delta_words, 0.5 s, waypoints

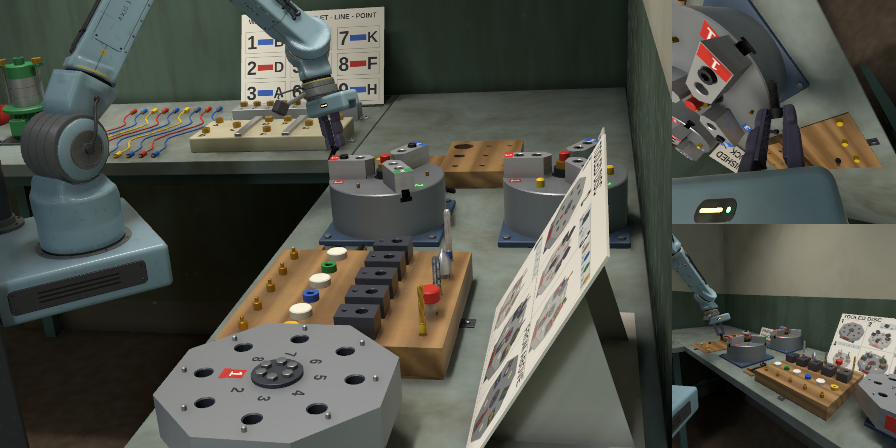R -52 487 1775, 15 95 -26, -71 29 65, 15. Base. Camera 622, -3 35 94, 100 9 0

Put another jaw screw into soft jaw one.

R right 11 up 30 near 19 tipnear 3 cw 55 tipright 7 close 15 B500500500
